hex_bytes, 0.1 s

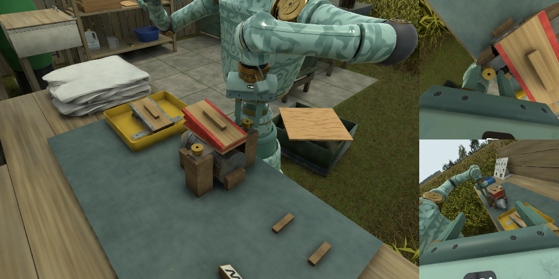R -164 161 976, 39 21 -90, -92 13 -37, 110. L 95 362 550, -1 100 0, -99 -1 16, 37. Base. Camera 1397, 0 61 79, 100 0 0

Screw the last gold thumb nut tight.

8008008008008008000008037FF7FB7FC80352BAA1800800800
